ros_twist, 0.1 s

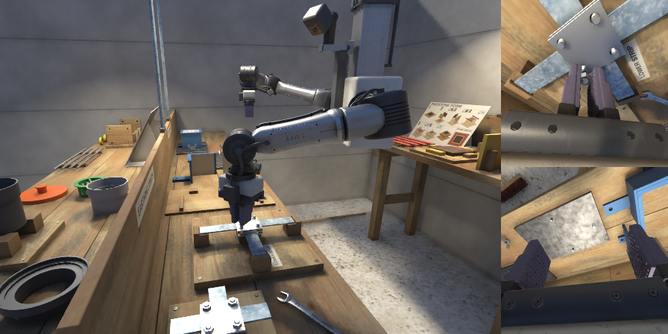R 483 -84 263, 0 0 -100, 0 100 0, 94. L 492 612 88, 0 0 -100, -85 53 0, 12. Base. Camera 462 1196 394, 1 -96 -29, -100 -1 0

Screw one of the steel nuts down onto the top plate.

right_twist: {linear: {x: 0.000, y: 0.000, z: 0.000}, angular: {x: 0.00, y: 0.00, z: 0.00}}
right_gripper: {position: 0.094}
left_twist: {linear: {x: 0.000, y: 0.003, z: -0.039}, angular: {x: 0.00, y: 0.00, z: 0.00}}
left_gripper: {position: 0.009}
cmd_vel: {linear: {x: 0.000, y: 0.000}, angular: {z: 0.00}}
